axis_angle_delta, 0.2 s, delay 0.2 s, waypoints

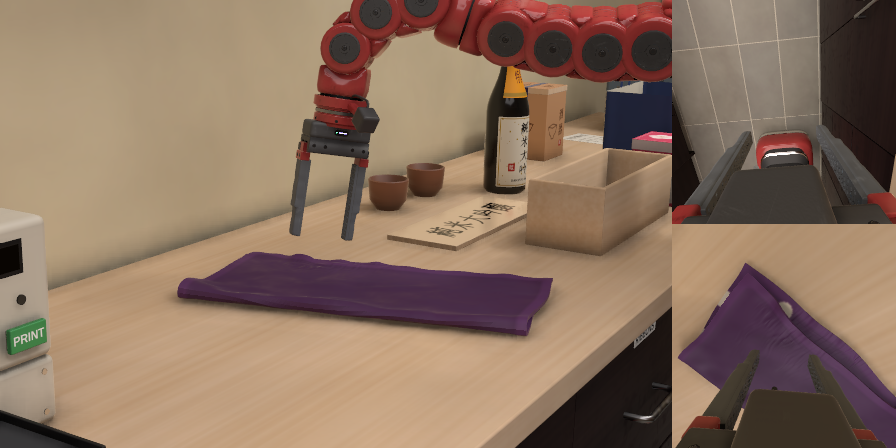R 448 -693 64, 15 -7 -99, -77 62 -16, 60. L 659 -49 95, 0 0 -100, 0 -100 0, 80. Camera 1584 57 407, -82 -52 -24, -54 84 1

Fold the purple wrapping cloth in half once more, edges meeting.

right position: 1.6 -0.6 0.0; rotation: -0.62 0.27 0.73 11.0; gripper: 5.7
left position: -0.1 0.0 0.0; rotation: -0.77 -0.63 -0.10 0.1
